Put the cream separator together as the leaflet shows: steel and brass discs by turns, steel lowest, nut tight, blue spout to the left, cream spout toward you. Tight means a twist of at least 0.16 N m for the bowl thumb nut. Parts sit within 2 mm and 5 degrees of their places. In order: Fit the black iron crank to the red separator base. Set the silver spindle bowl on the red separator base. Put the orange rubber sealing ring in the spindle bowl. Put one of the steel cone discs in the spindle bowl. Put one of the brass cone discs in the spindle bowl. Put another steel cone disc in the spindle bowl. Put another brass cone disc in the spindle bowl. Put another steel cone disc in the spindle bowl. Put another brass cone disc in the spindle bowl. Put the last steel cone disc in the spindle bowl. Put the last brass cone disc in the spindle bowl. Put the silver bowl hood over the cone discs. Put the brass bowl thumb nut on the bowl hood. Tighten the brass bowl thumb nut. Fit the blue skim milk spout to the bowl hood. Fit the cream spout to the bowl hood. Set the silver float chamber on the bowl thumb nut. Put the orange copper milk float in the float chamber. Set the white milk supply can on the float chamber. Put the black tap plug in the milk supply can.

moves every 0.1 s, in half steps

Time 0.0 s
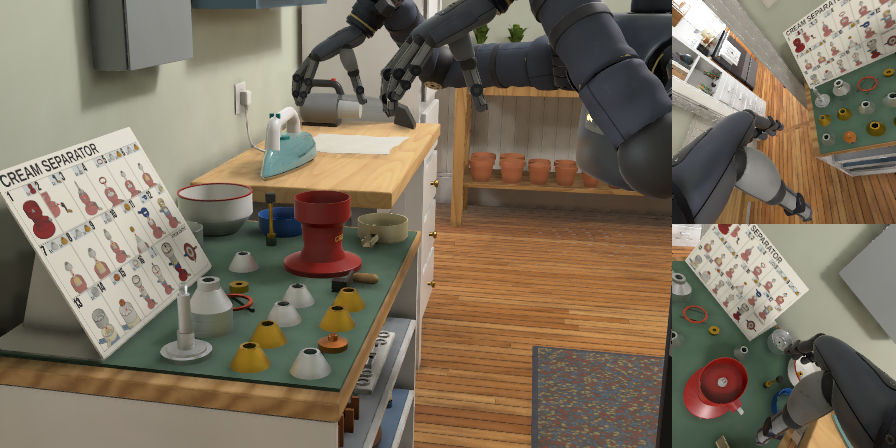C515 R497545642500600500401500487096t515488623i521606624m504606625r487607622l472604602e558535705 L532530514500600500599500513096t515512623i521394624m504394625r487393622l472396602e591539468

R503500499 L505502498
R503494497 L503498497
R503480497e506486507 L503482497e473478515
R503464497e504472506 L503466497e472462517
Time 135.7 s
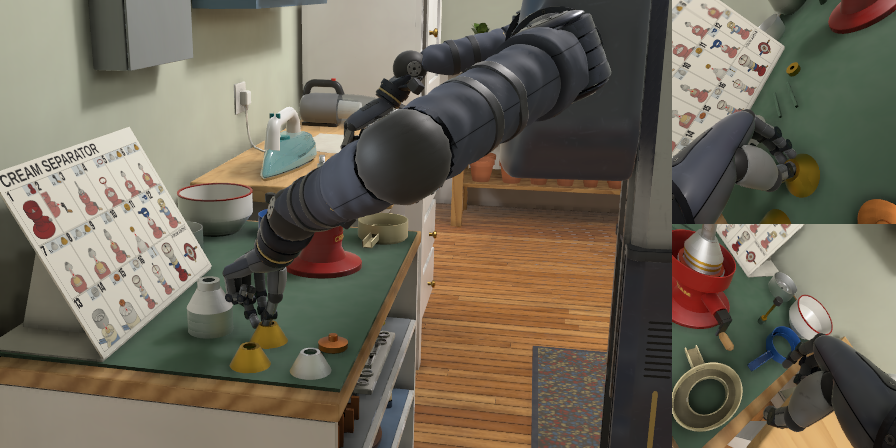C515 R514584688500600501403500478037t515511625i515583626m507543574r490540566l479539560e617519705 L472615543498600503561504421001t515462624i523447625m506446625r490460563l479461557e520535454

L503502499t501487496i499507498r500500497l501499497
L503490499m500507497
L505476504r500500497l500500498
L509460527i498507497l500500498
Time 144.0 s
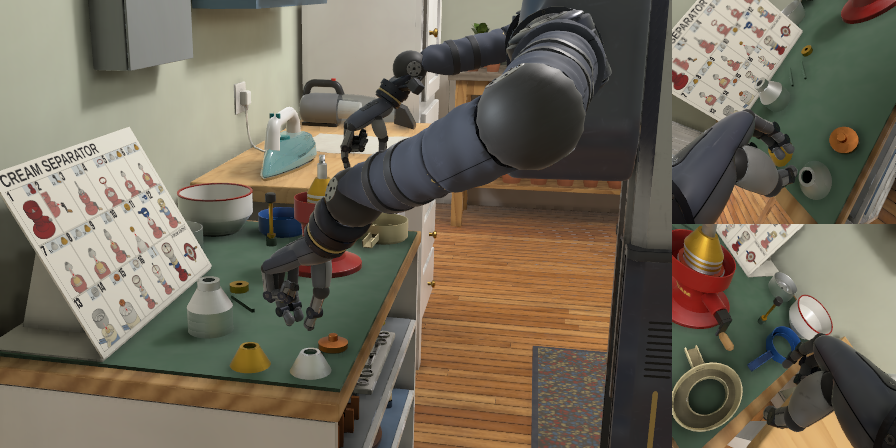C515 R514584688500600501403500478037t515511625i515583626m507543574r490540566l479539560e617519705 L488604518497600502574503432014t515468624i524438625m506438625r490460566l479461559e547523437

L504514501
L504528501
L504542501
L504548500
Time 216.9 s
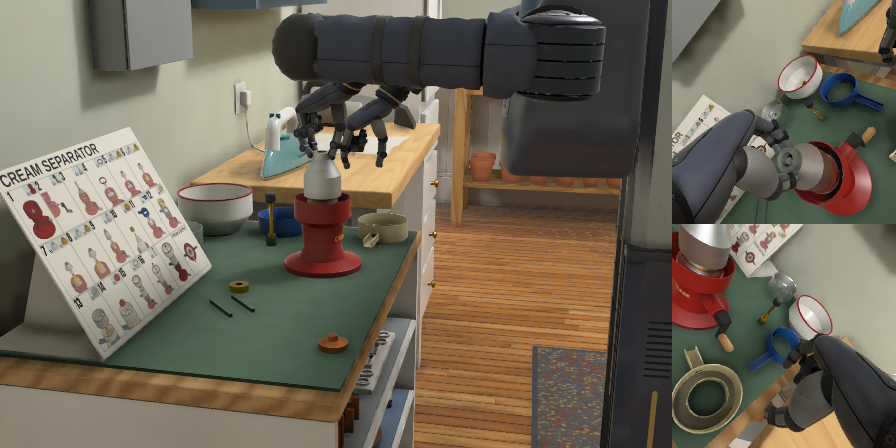C515 R514584688500600500402500478036t515512624i515582625m507544575r490540565l478539559e614509705 L493567629497600498584501446025t515473624i524432625m507433625r490457556l478458551e493514538

L503532499e500538500
L503520499e500536496
L503516499e500528496
L503508499e500518496
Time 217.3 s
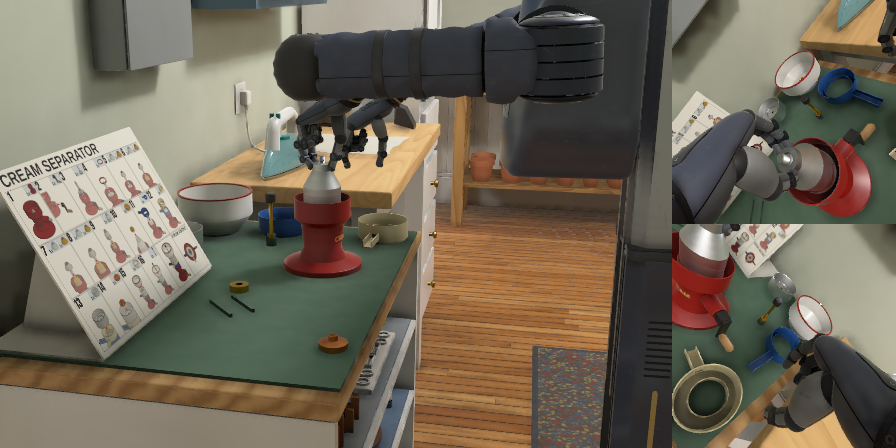C515 R514584688500600500402500478036t515512624i515582625m507544575r490540565l478539559e614509705 L493572628497600498584502446025t515473624i524432625m507433625r490457556l478458551e493520538

R503502499 Lt503485496m499507497e500510496
hold
L503504499t502489497i499506499m500505498
Lt500496499i500502500m501501500
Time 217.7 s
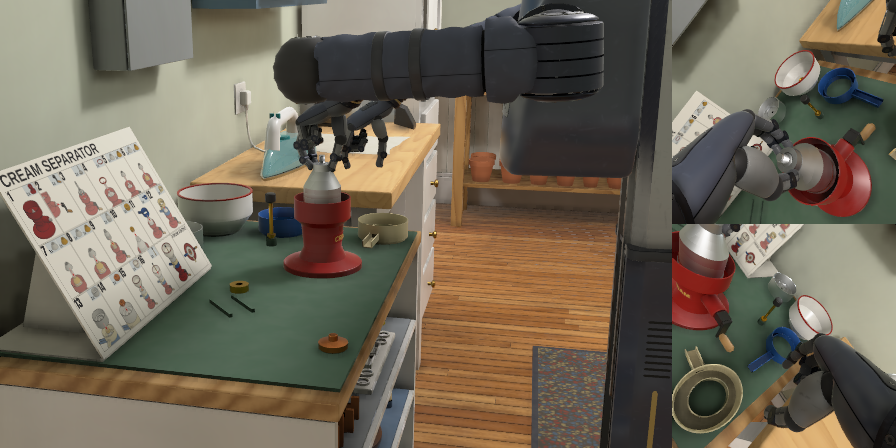C515 R514584688500600500402500478036t515512624i515582625m507544575r490540565l478539559e614508705 L493572628497600498584502446026t515473624i524432625m506433625r490457556l478458551e493521538

Lt499501500i500499500m501499500
Lt499502500i500498500m500498500
Lt500503500i500497500m500496500
Lt500504500i500496500m500495500
L504500500t500508500i500494500m500492500r500500503l501502502
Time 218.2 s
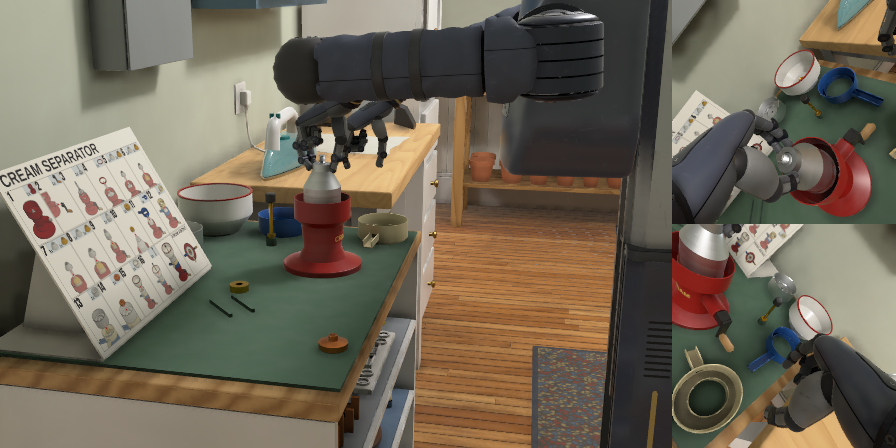C515 R514584688500600500402500478036t515512624i515582625m507544575r490540565l478539559e614508705 L493573628497600498584502446033t515476624i524428625m507429625r490457556l478458551e493521538

Lm500494500r500501504l501503503
Lr500502507l500501504
Lm500499500l500501503
Lr500500504l500500502
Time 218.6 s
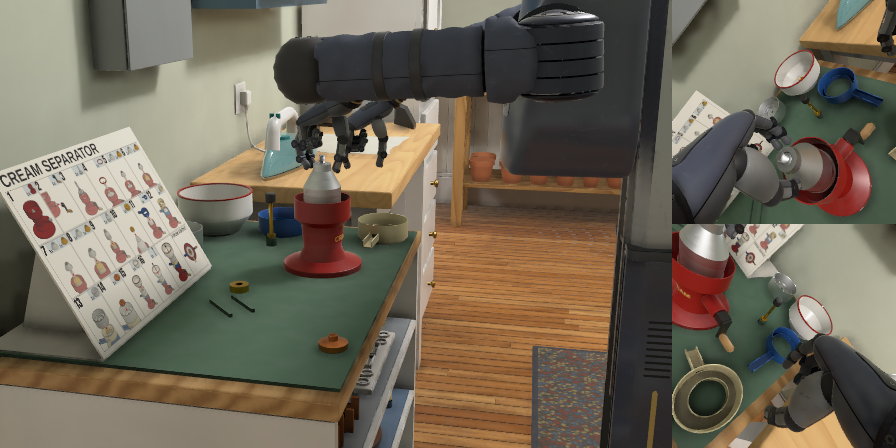C515 R514584688500600500402500478036t515512624i515582625m507544575r490540565l478539559e614508705 L494573628497600498584502446045t515483624i524424625m507423625r490459562l478460555e493521538

Lr500500502l500500502
Lr500500502
Ll501500502
Ll501500502
Lr500501501
Ll500500502
hold
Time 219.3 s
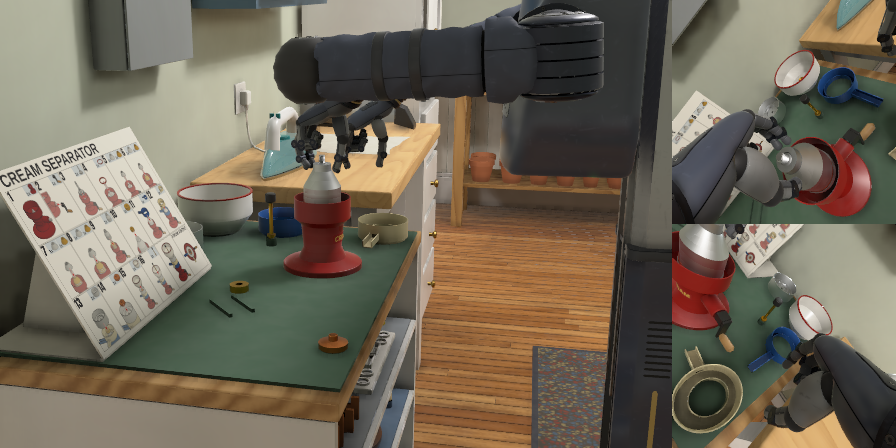C515 R514584688500600500402500478036t515512624i515582625m507544575r490540565l478539559e614508705 L494573628497600498584502446045t515483624i524424625m507423625r490460566l479461559e493521538

L501502498
hold
hold
hold
L503488499
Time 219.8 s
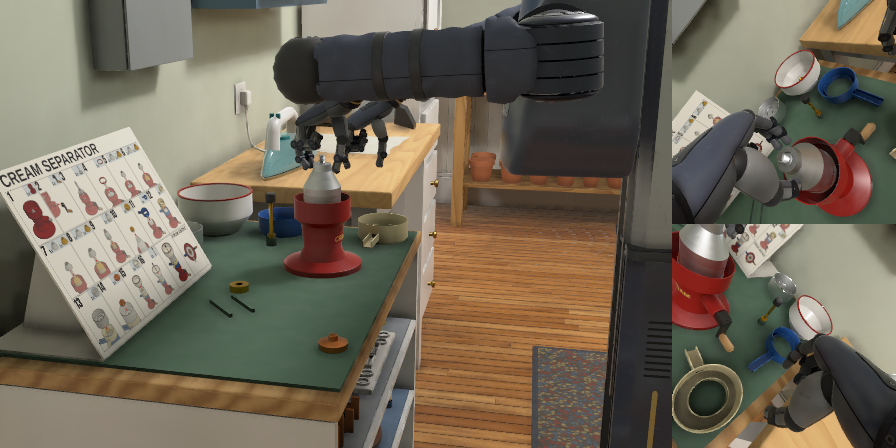C515 R514584688500600500402500478036t515512624i515582625m507544575r490540565l478539559e614508705 L493573628497600498584502446045t515483624i524424625m507423625r490460566l478461560e493521538

L501474496t500501500i500499500m500499500
L489464485499498497500
L473468470499494497500i500499500
L455506455501492498500
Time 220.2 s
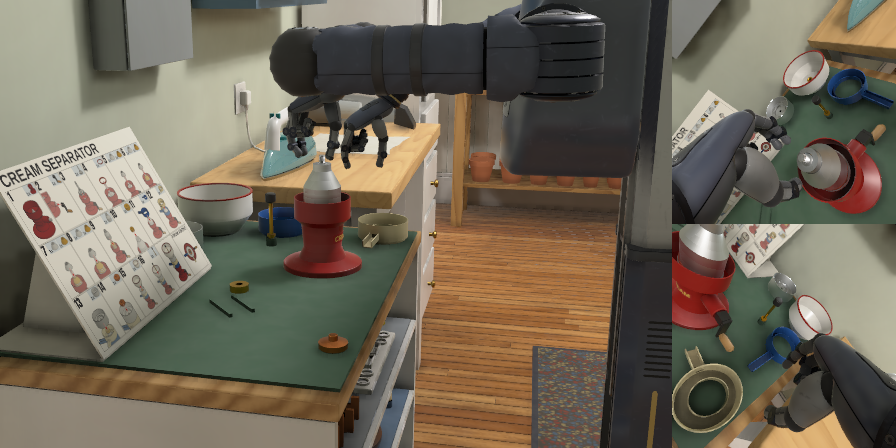C515 R514584688500600500402500478036t515512624i515582625m507544575r490540565l478539559e614508705 L489566624498600498586501449047t515484624i524423625m507422625r490460566l478461560e492518534

L446550445501492498500e490526443
L443576442501492498500e492536437
L442580444502492501500
L446580445502492501500
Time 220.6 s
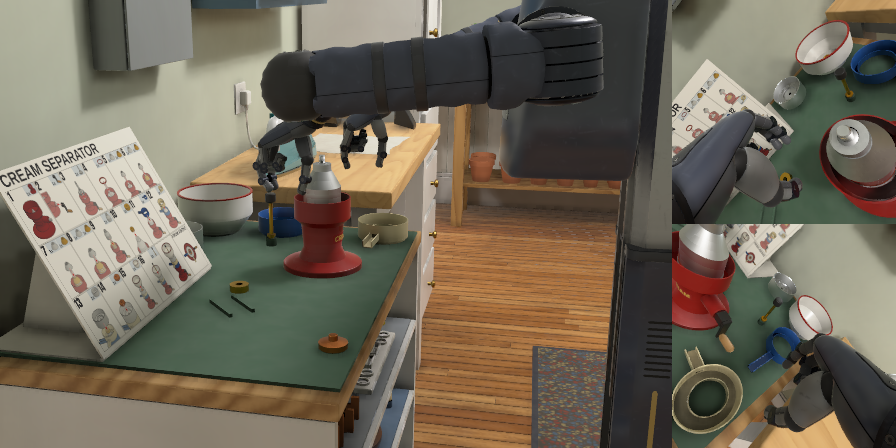C515 R514584688500600500402500478036t515512624i515582625m507544575r490540565l478539559e614509705 L476582612499600499589500454047t515484624i524423625m507422625r490460566l478461560e490525522

L446580445501492498500
L446580445501492498500
L446578445502492501500e508534458
L449572448502492501500
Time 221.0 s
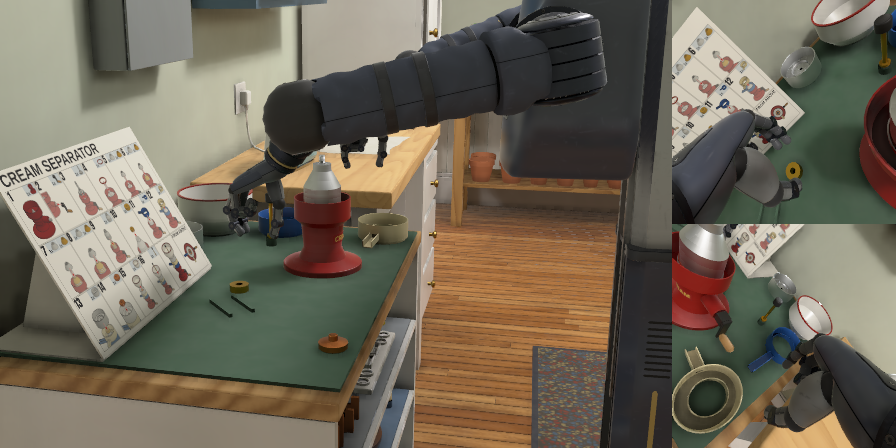C515 R514584688500600500402500478036t515512624i515582625m507544575r490540565l478539559e614509705 L466596602500600499591500458047t515484624i524423625m507422625r490460566l478461560e491533511

L455564455502494501500
L470548467500496500500
L482530480500496500500
L493514491
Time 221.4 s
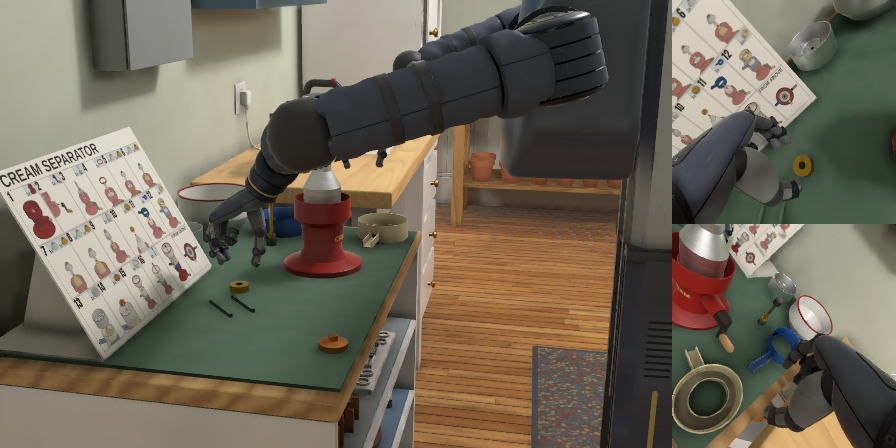C515 R514584688500600500402500478036t515512624i515582625m507544575r490540565l478539559e614509705 L458607594501600500593499462047t515484624i524423625m507422625r490460566l478461560e493538506

hold
hold
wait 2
L504514501
L504528501
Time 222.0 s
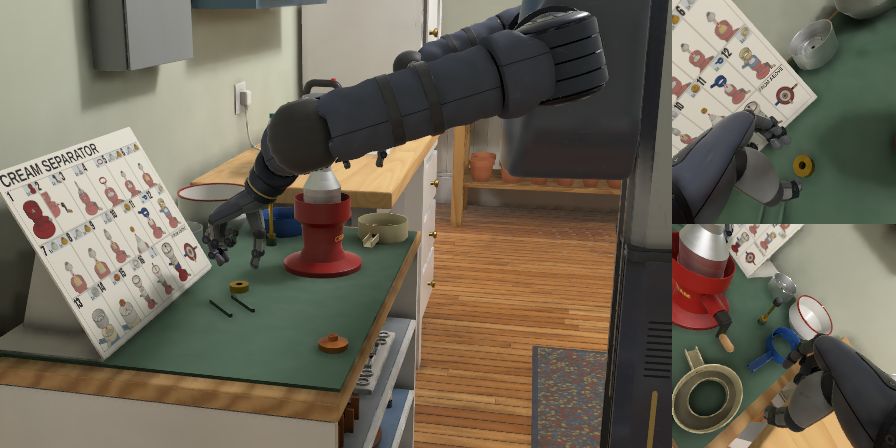C515 R514584688500600500402500478036t515512624i515582625m507544575r490540565l478539559e614509705 L457608594500600500593500462047t515484624i524423625m507422625r490460566l478461560e493539506

L502540501
L503544499e506520513
L503540499
L502528501
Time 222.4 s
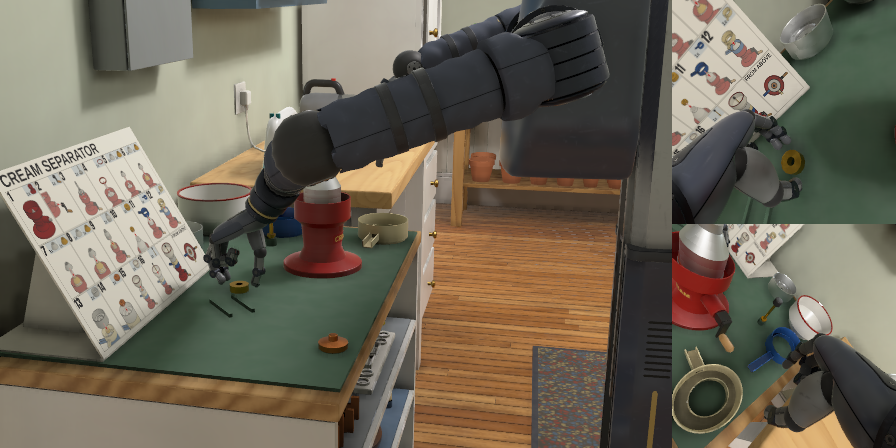C515 R514584688500600500402500478036t515512624i515582625m507544575r490540565l478539559e614509705 L457617595501600500593499462047t515484624i524423625m507422625r490460566l478461560e494543508

L504514500
L504504500
hold
Lt500496500i500504500m500504500
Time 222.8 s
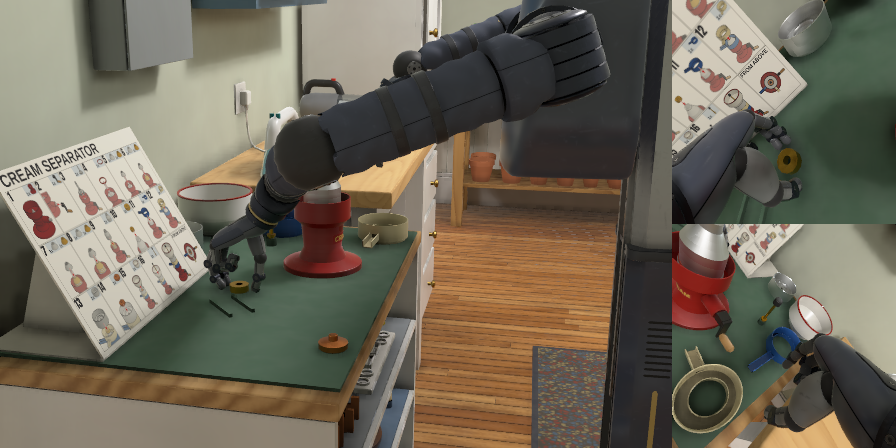C515 R514584688500600500402500478036t515512624i515582625m507544575r490540565l478539559e614509705 L457619595500600500593499462047t515484624i524423625m507422625r490460566l478461560e495544508

Lt500488500i500512500m500512500
Li500512500
Lt501499500i500501500m500501500
Lt501496499i499502499m500501499r500499499l500500499
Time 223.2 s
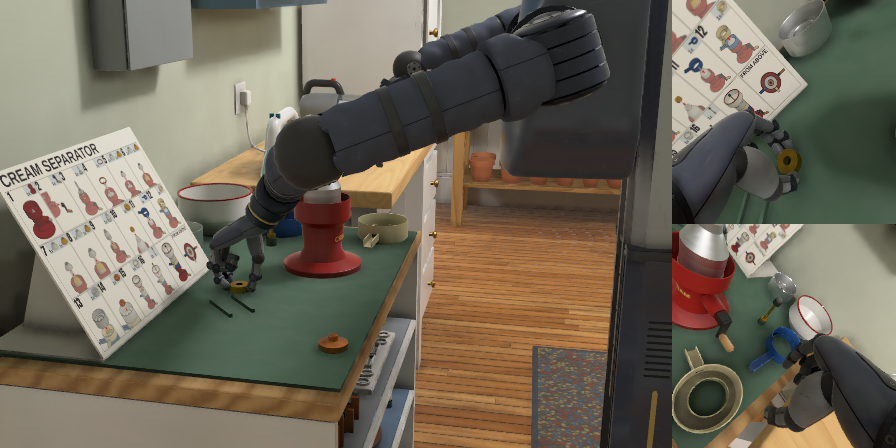C515 R514584688500600500402500478036t515512624i515582625m507544575r490540565l478539559e614509705 L457619595500600500593500462031t515477624i524431626m507430625r490460566l478461560e495544508

Lt501491498i499503498m499503498r500500497l501500497
Lt501488498i499506499m499506499
Lr500500497
Li500506499m500504499r500500497l501500498
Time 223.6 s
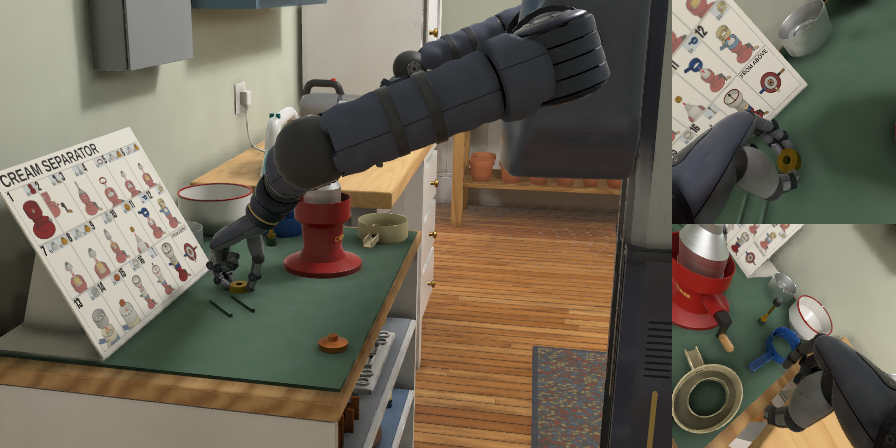C515 R514584688500600500402500478036t515512624i515582625m507544575r490540565l478539559e614509705 L457619595500600500593500462027t515474624i523432625m506432625r490460563l479461557e495544508

Lm500505499l501500498
Lr500500497l500500498
L503500499i499506499r500500497l500500498
L503488499
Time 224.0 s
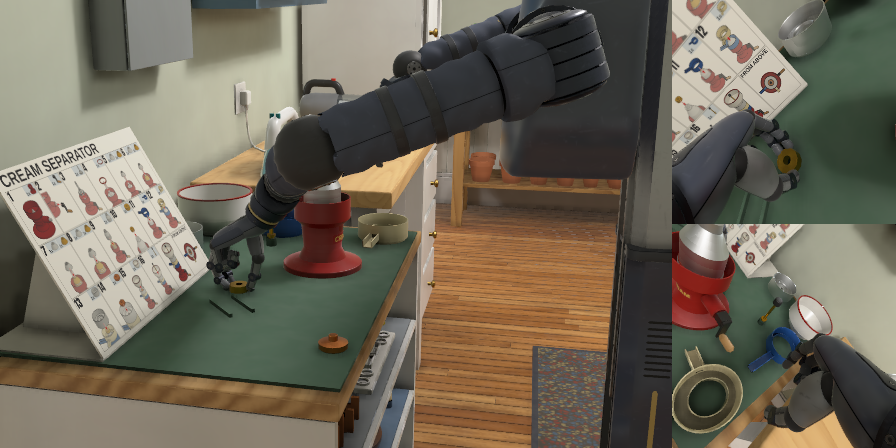C515 R514584688500600500402500478036t515512624i515582625m507544575r490540565l478539559e614509705 L457618594500600500593499462027t515474624i524432625m506432625r490460559l479461554e495544508

L506474502t500490498r500499497l500499498
L517452513502494501500
L527436523500488500500e490474522
L539420537500482500500r499499499l500499498e487468538
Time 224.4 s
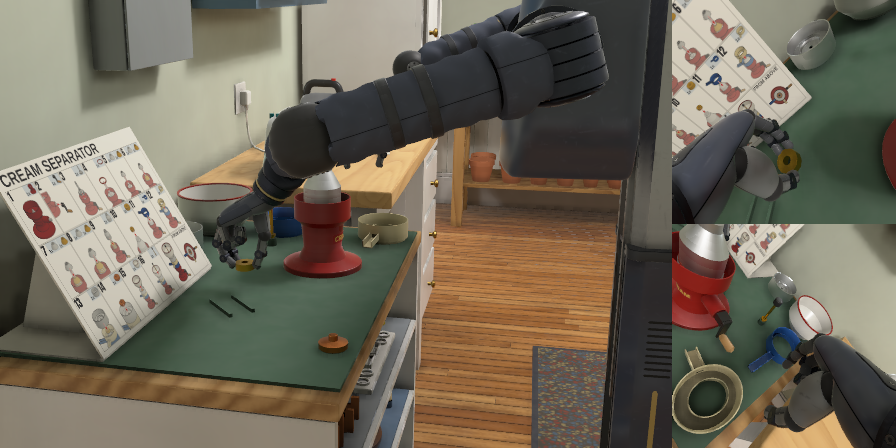C515 R514584687500600500402500478036t515512624i515582625m507544575r490540565l478539559e614509705 L461607598500600500595500468027t515474624i524432625m506432625r490459557l479460552e493540509

L549414545500478500500e490470554
L552412548498476499500e493470564
L550412547498476499500r500498499e496470567
L553412546500476500500e499466570
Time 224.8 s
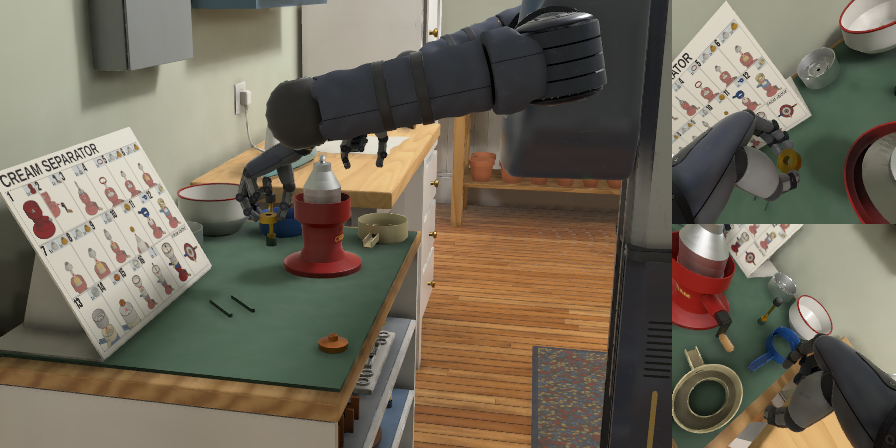C515 R514584688500600500402500478036t515512624i515582625m507544575r490540565l478539559e614509705 L470590607500600500598500483027t515474624i524432625m506432625r490458556l478459551e492534521

L553412546500476500500e503464576
L552412548498476499500e507464576
L550412547498476499500e511450577
L552412548500476500500e514416576
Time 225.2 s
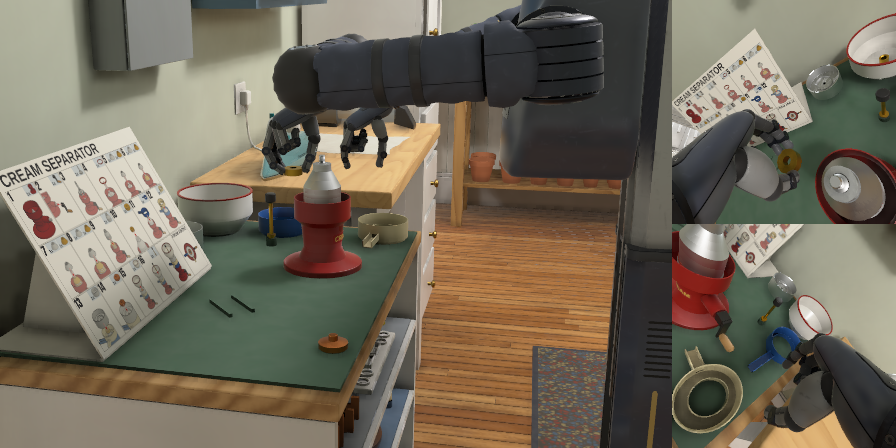C515 R514584688500600500402500478036t515512624i515582625m507544575r490540565l478539559e614509705 L482569618500600500600500503027t515474624i524432625m506432625r490457556l478459551e493524537

L553418546500476500500e524400578
L554450549498476499500e533428577
L552486548500476500500e535474571
L535514531500484500500e524508550
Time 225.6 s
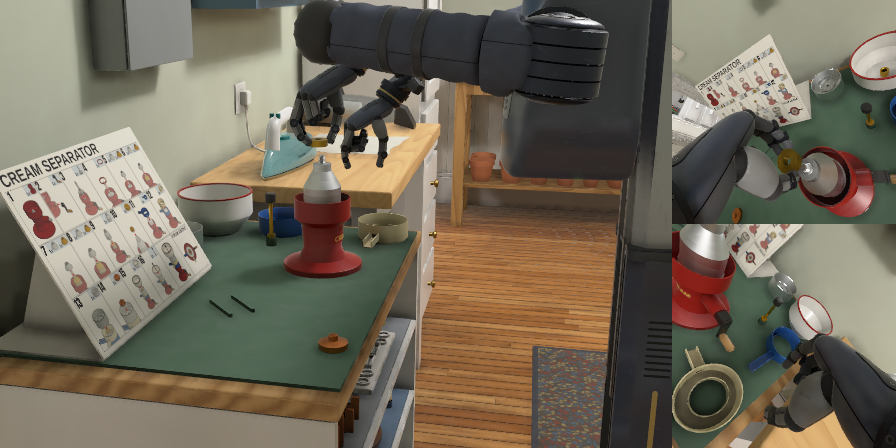C515 R514584688500600500402500478036t515512624i515582625m507544575r490540565l478539559e614509705 L493560628500600500598500520027t515474624i524432625m506432625r490457556l478459551e499509553

L515524512e508516518
L503520499500498500500
L501508496
hold
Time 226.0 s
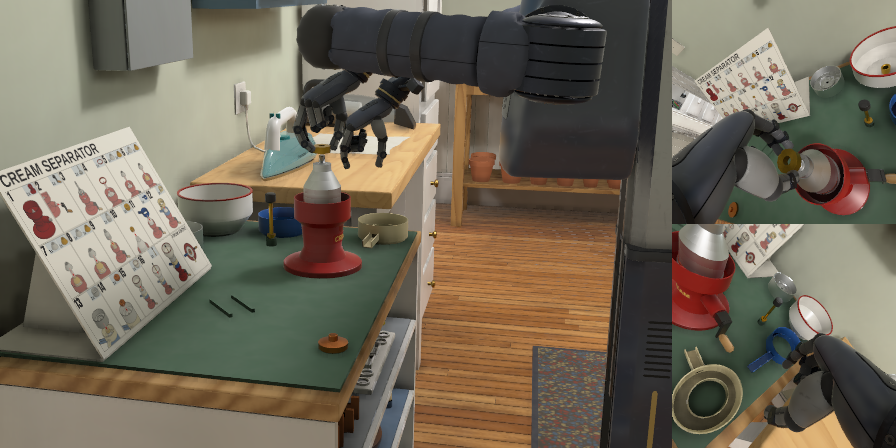C515 R514584688500600500402500478036t515512624i515582625m507544575r490540565l478539559e614509705 L493563629500600500598500522027t515474624i524432625m506432625r490457556l478459551e501511556

hold
hold
hold
L501506498
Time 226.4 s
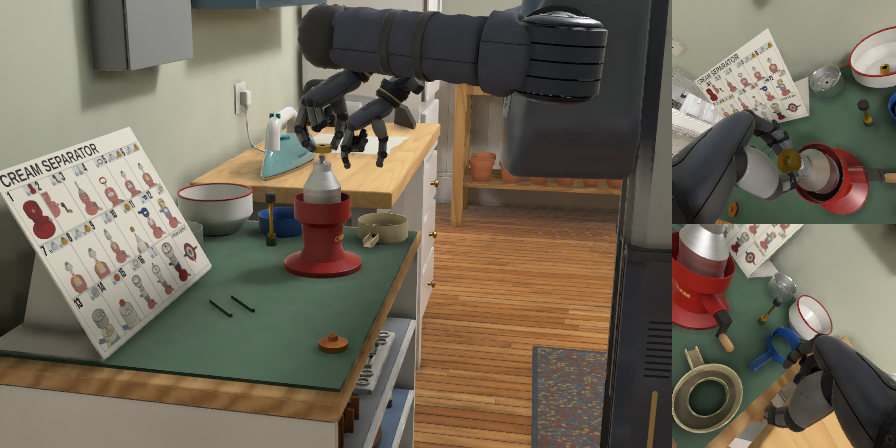C515 R514584688500600500402500478036t515512624i515582625m507544575r490540565l478539559e614509705 L494563629500600500598500522027t515474624i524432625m506432625r490457556l478459551e501511556

L499512497
L501516498
L503514499
L504514500
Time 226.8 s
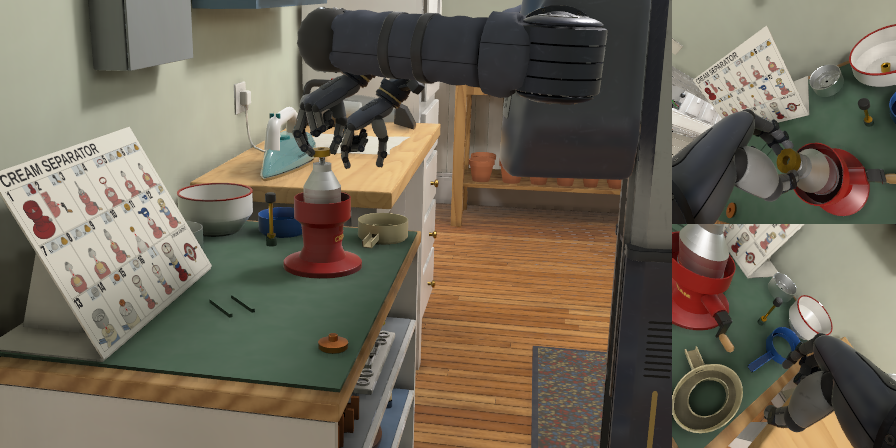C515 R514584688500600500402500478036t515512624i515582625m507544575r490540565l478539559e614509705 L493565629500600500598500522027t515474624i524432625m506432625r490457556l478459551e500512556

L504516500
L503514499
L502510501500508500500
L502502501500546500500
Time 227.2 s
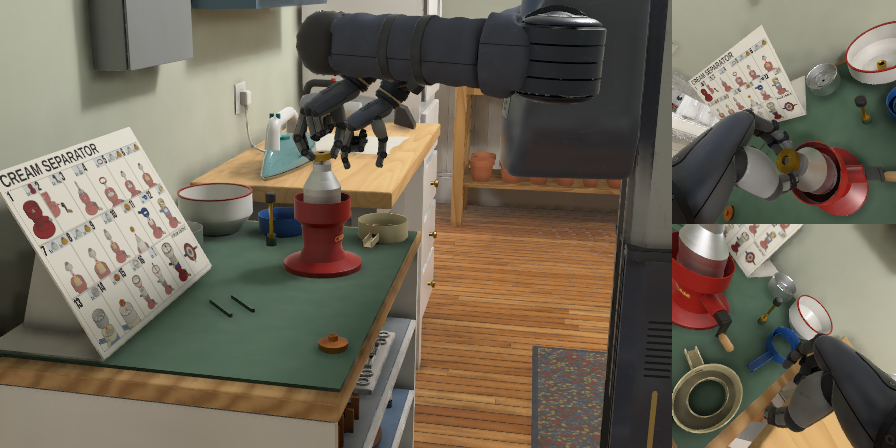C515 R514584688500600500402500478036t515512624i515582625m507544575r490540565l478539559e614509705 L493567629500600500599500516027t515474624i524433625m506432625r490457556l478459551e500513555

L503502497501588498500
L502502494501608498500e459520405
L501502496500610500500
L503502499502612501500
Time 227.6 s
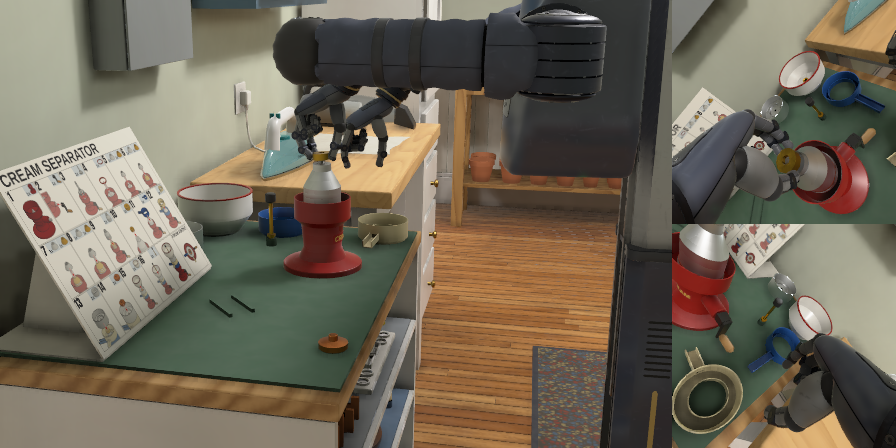C515 R514584687500600500402500478036t515512624i515582625m507544575r490540565l478539559e614508705 L493567628501600499587499450027t515474624i524433625m506432625r490457556l478459551e493515538

L502502501503610499500
L503502499503600499500e489514440
L501500498503588499500
L500500500500584500500
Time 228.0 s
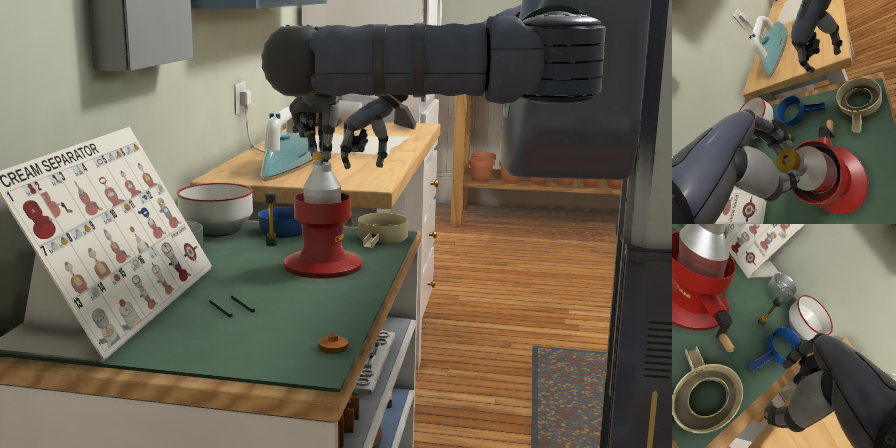C515 R514584688500600500402500478036t515512624i515582625m507544575r490540565l478539559e614509705 L493567628500600499523499403027t515474624i524433625m506432625r490457556l478459551e490517525

L502502501500582500500
L502502501501582498500
L503502499501586498500
L503502499501590498500
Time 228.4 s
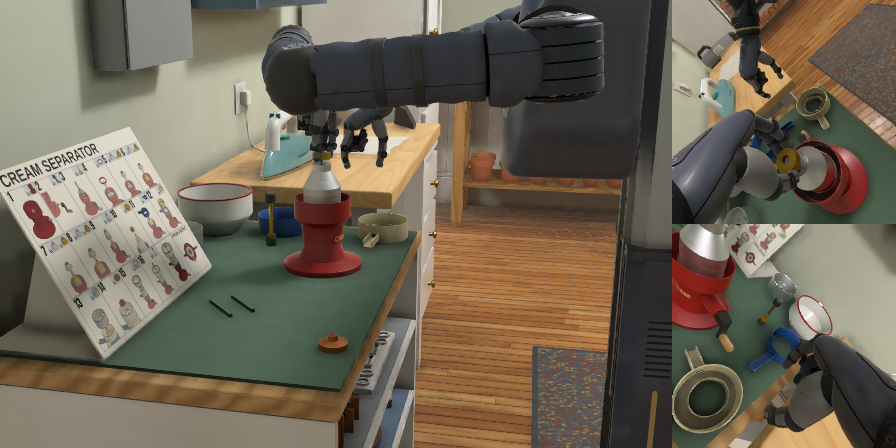C515 R514584688500600500402500478036t515512624i515582625m507544575r490540565l478539559e614509705 L493567628499600499469499405027t515474624i524433625m506432625r490457556l478459551e491523528

L504502501501594498500e517514573
L504502501500600500500e522478592
L502502501500604500500e536472612
L503500499500602500500
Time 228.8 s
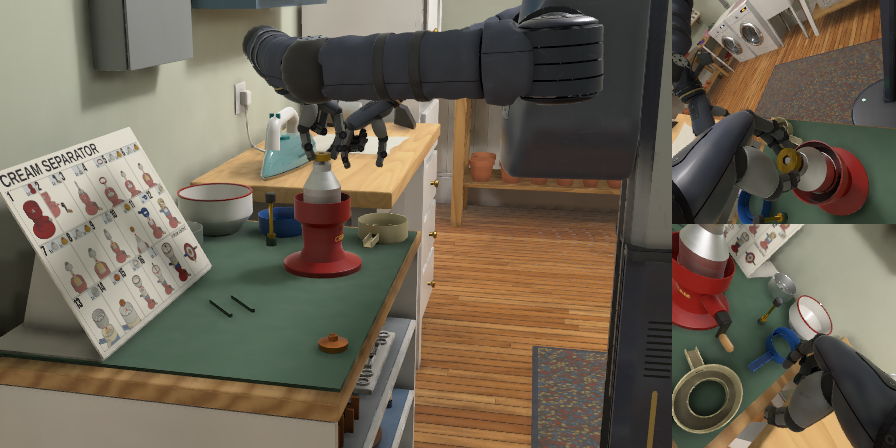C515 R514584688500600500402500478036t515512624i515582625m507544575r490540565l478539559e614509705 L493568629500600500409500458027t516474624i524433625m506433625r490457556l478459551e495522545

L505500498499596502500
L506500496499566502500
L506500496499528502500
hold
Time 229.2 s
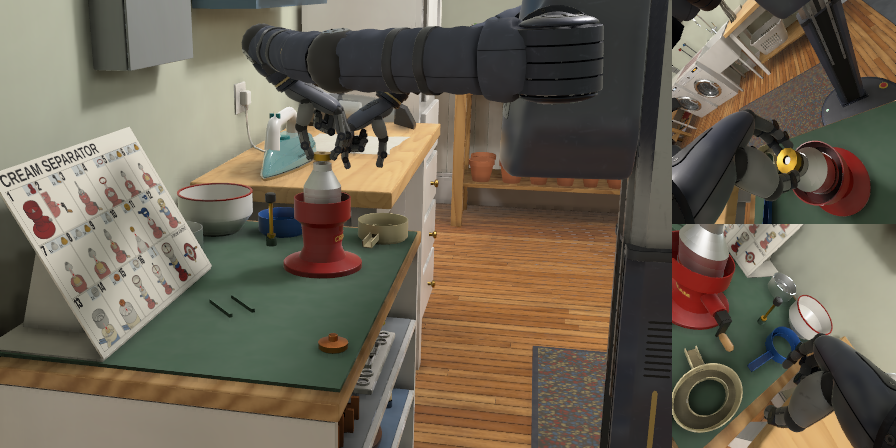C515 R514584688500600500402500478036t515512624i515582625m507544575r490540565l478539559e614509705 L493567629501600500400501495027t516474624i524433625m506433625r490457556l478459551e504520561

hold
hold
hold
L505500498499494502500t499494498i499503499m501502499
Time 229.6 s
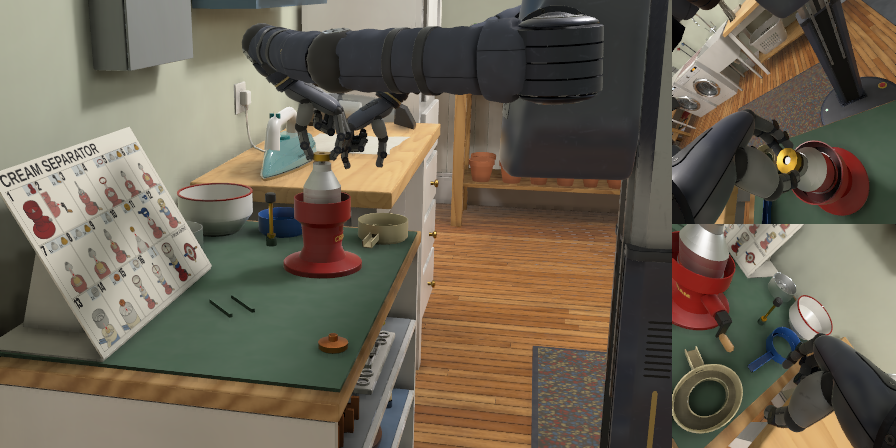C515 R514584688500600500402500478036t515512624i515582625m507544575r490540565l478539559e614509705 L493567629500600500400500495027t516474624i524433625m506433625r490457556l478459551e504520561

L505500498499482502500t500499500i500501500m500501500
L503500497500450500500t500501500i500499500m500499500e471502448
L501502496500416500500t501502500i500497500m499497500
L500502494500398500500t501503500i500496500m500496500
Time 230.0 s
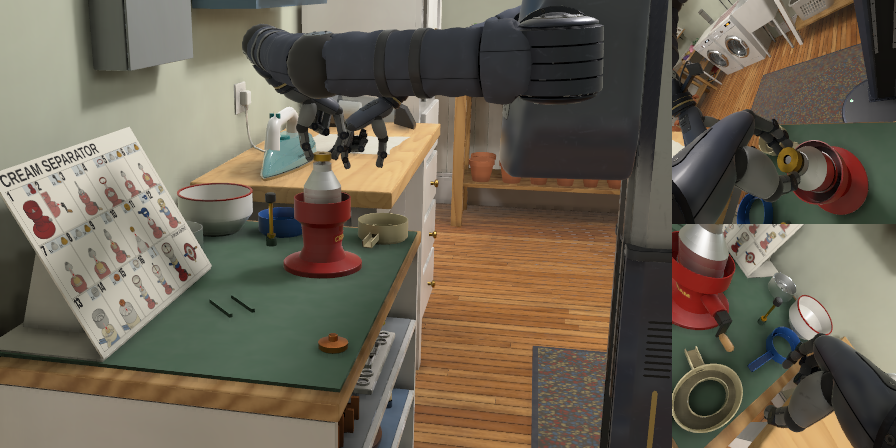C515 R514584688500600500402500478036t515512624i515582625m507544575r490540565l478539559e614509705 L493568629499600499412499453031t515477624i524430625m506431625r490457556l478459551e497520549

L503500497502394501500i500497500e463500396
L505500498502398501500
L504498500502404501500e485458432
L504500501503412499500r500501502l501502502e493438457
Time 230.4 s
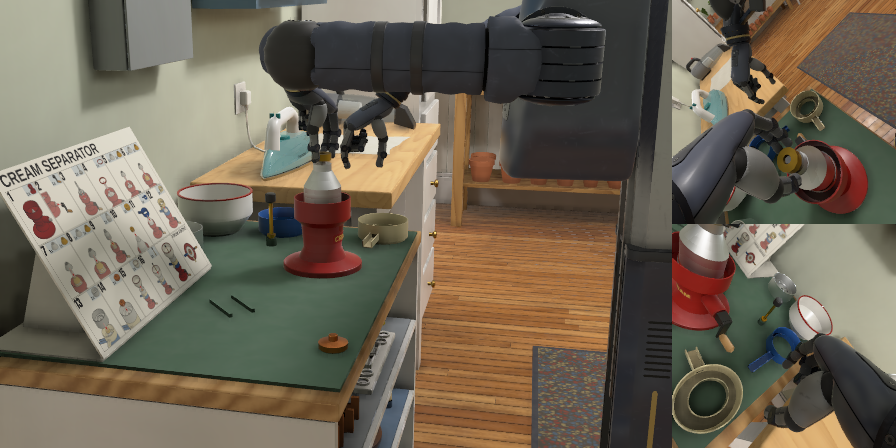C515 R514584688500600500402500478036t515512624i515582625m507544575r490540565l478539559e614509705 L493567629500600499467499406036t516479625i524428626m506428625r490457556l478459551e491516529

L504500500503422499500t499500500r500502506l500502505
L503500499500428500500m500499500r500502505
L503500499500430500500r500503504e509450505
L504502500500430500500r500502503l500499503e503486508
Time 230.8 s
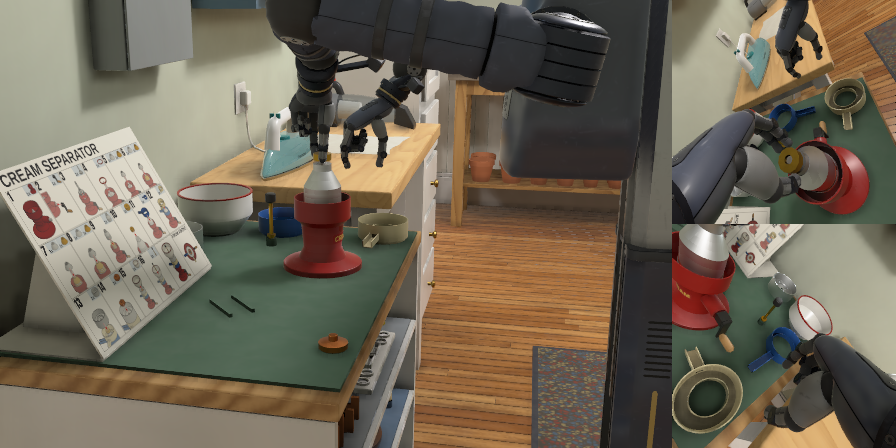C515 R514584688500600500402500478036t515512624i515582625m507544575r490540565l478539559e614509705 L493567628500600499519499402036t515479625i524428626m506427625r490460562l478461556e492500527

L506502500500430500500r500501503l501499503e496526509
L504502500500424500500e495550519
L503502499500410500500r500500502
L502502501500396500500r500499502l500501501e510530564
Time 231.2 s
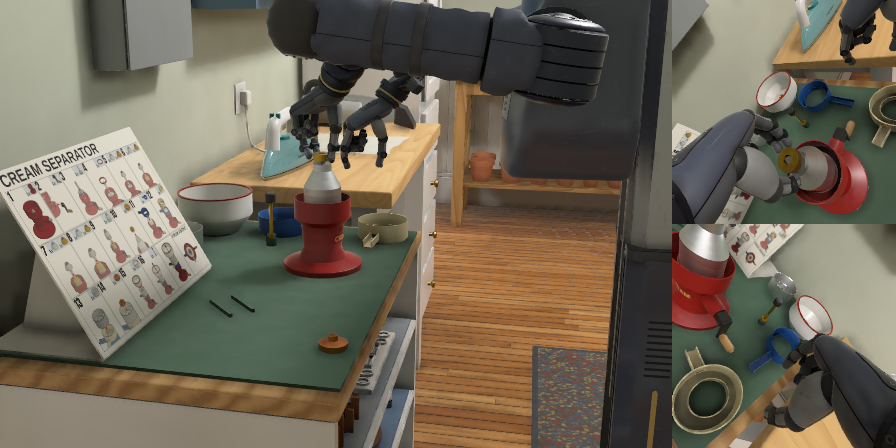C515 R514584687500600500402500478036t515512624i515582625m507544575r490540565l478539559e614509705 L493567628501600500572499431036t515479625i524428626m506427625r490461565l479460558e492505531

L503500503499392502500e515558579
L504502501498390499500
L503504497498390499500
L503504497497406501500t500494500i500506500m500505500e534512578
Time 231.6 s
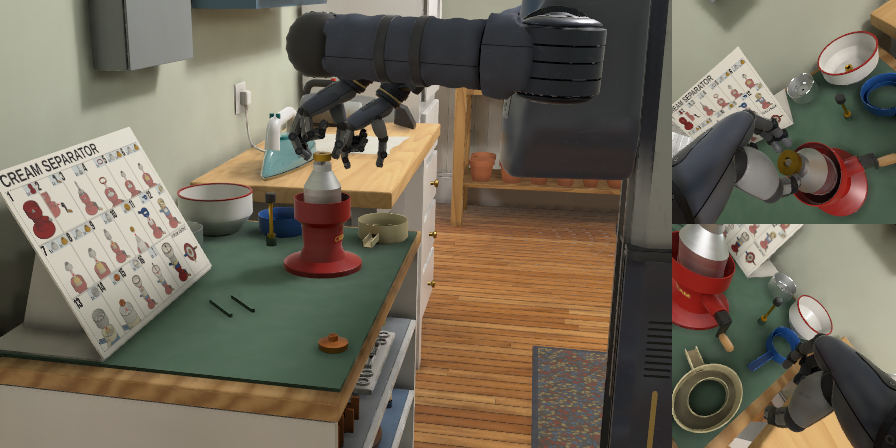C515 R514584688500600500402500478036t515512624i515582625m507544575r490540565l478539559e614509705 L493567629501600501600499494037t515479625i524428626m506427625r490460566l478461559e497513549

L505506498497442501500
L505506498498490499500t500498500m500505500
L503504497498550499500t501498500i499501500m501500500
L501504496498594499500t501494498i499502499m500501499r500500499l501500499e464512422
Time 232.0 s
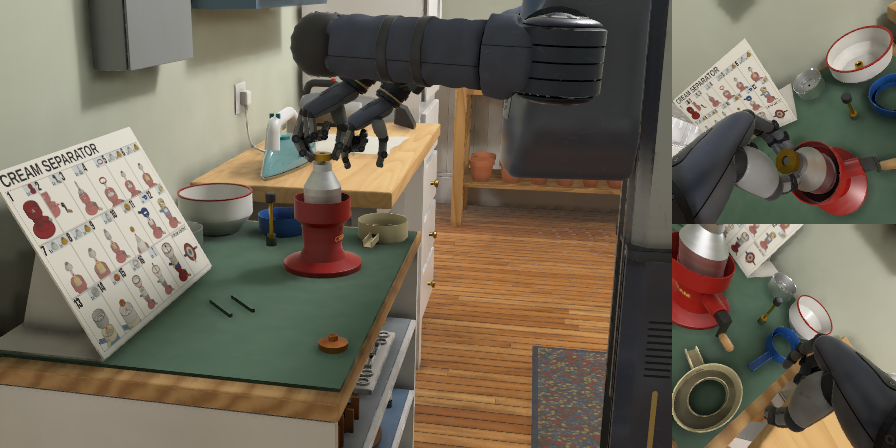C515 R514584688500600500402500478036t515512624i515582625m507544575r490540565l478539559e614509705 L493568629500600500600500503029t515476625i524432626m506431625r490460566l478461559e498514551

L501502496500610500500t500488497i499504498m500503498r500500497l501500497
L501502496500612500500t499488497i500505498m500504498
L503502499500612500500i500506499m500505499r500500497
L502500501503608499500r500500497l501499498
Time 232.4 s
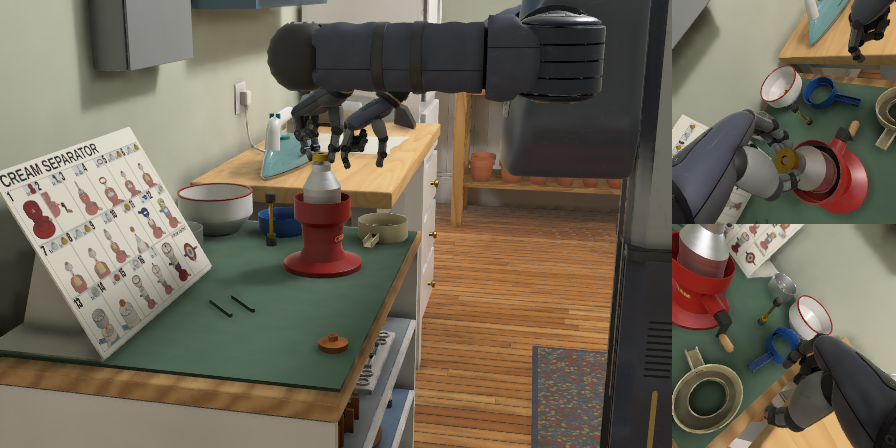C515 R514584688500600500402500478036t515512624i515582625m507544575r490540565l478539559e614509705 L493568629500600499571499429027t516474624i524432625m506431625r490460563l479461556e492516533

L503500499503598499500i499506499l501499498
L501500498503588499500r500500497l500500498
L500500500503584499500t498490498r500500497l500500498
L500500500503582499500
